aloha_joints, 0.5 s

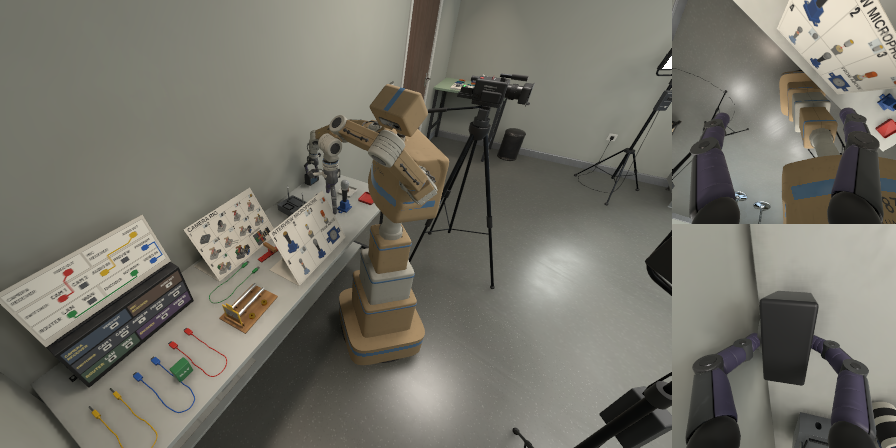R joints 74 62 -125 39 -41 24 -48, 338 -706 921, 12 -12 -99, -67 72 -17, 53, tips 0 -34 146, 0 35 146. L joints 142 18 -113 94 -84 48 -111, 363 189 1312, 0 0 -100, 0 -100 0, 126, tips 0 75 146, 0 -74 147. Torso joints 659. Base. Camera 551 1219 2033, -15 -76 -63, -98 20 0
[2.476, 0.313, -1.969, 1.646, -1.459, 0.839, -1.938, 1.00, 0.000, 0.075, 0.146, 0.000, -0.074, 0.147, 1.300, 1.082, -2.174, 0.680, -0.710, 0.413, -0.840, 0.42, 0.000, -0.034, 0.146, 0.000, 0.035, 0.146, 0.659, 0.000, 0.000, 0.000]

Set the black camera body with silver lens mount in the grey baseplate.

[2.476, 0.315, -1.969, 1.648, -1.459, 0.838, -1.938, 1.00, 0.000, 0.075, 0.146, 0.000, -0.074, 0.147, 1.532, 1.098, -2.041, 0.609, -1.208, 0.377, -0.375, 0.30, 0.000, 0.003, 0.132, 0.000, -0.016, 0.122, 0.659, 0.000, 0.000, 0.000]
